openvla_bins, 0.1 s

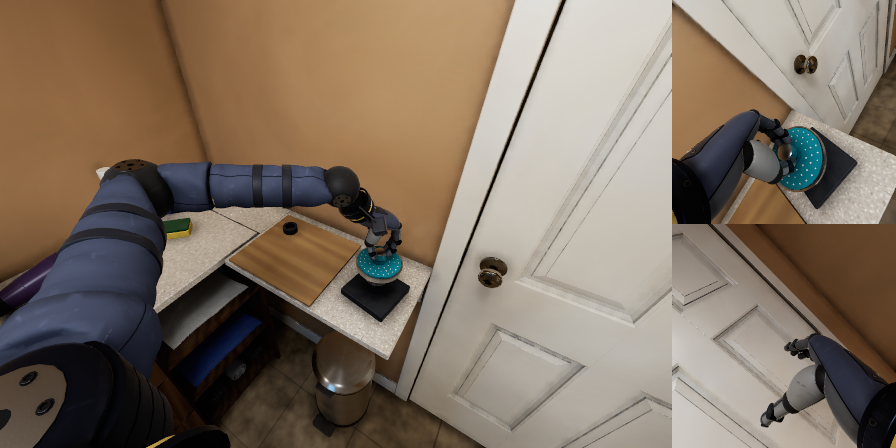R 588 43 146, 35 -59 73, 92 7 -38, 96, tips 15 -12 123, 21 106 124, 4 106 125, -13 107 122, -28 104 102. L 103 66 645, -1 79 62, -88 29 -38, 20, tips 16 -30 124, 24 -64 125, 6 -66 125, -10 -41 57, -21 -41 52. Base. Head 33 38. Camera 596, 0 -79 -61

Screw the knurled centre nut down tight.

128 128 128 128 128 128 255 128 128 128 128 128 128 128 128 128 128 128 128 128 128 128 128 128 128 128 151 146 14 128 128 128 128 128 128 128 128 128 128 127 127 128 128 128 128 128 128 128 128
